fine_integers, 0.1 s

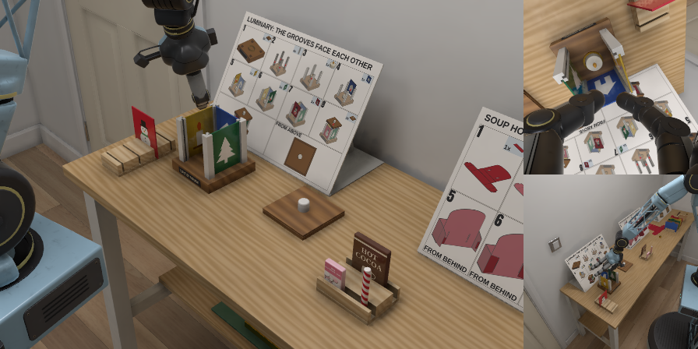R 661 97 201, 31 7 -95, 58 78 25, 13, tips 0 -20 176, 30 123 159, 0 17 178, -30 123 159. Camera -317 -746 875, 68 47 -57, 57 -82 -1
66124,9699,20059,9352,26970,2538,1335,0,-1954,17580,3034,12285,15873,0,1711,17812,-3034,12282,15875

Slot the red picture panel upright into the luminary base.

65639,12773,21020,11917,25384,3491,1357,0,-1916,17573,3034,12489,15674,0,1722,17807,-3034,12486,15676
